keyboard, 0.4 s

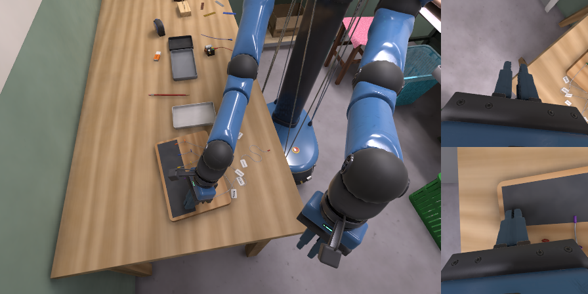R -94 705 237, -40 88 -26, -37 11 92, 3. L 179 508 84, -14 96 -25, -73 7 68, 14. Camera 739, 0 85 53, 100 0 0

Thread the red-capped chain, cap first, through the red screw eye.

R> z11
